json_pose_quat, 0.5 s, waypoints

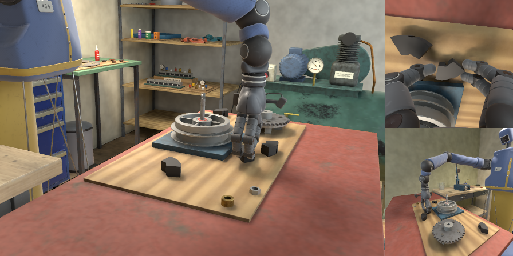R 945 -318 31, 0 0 -100, -13 -99 0, 54, tips 0 -39 163, 15 38 165, -15 38 165. Camera 1045 -1259 374, -25 92 -29, 96 27 3
{"arm": {"position": [0.945, -0.318, 0.031], "rotation": [0.002, 0.998, -0.063, 0.000], "gripper": 0.054, "thumb": [0.000, -0.039, 0.163], "index": [0.015, 0.038, 0.165], "middle": [-0.015, 0.038, 0.165]}}

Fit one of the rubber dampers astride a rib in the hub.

{"arm": {"position": [0.945, -0.317, 0.028], "rotation": [0.001, 0.998, -0.063, 0.001], "gripper": 0.052, "thumb": [0.000, -0.037, 0.161], "index": [0.015, 0.035, 0.163], "middle": [-0.015, 0.035, 0.162]}}
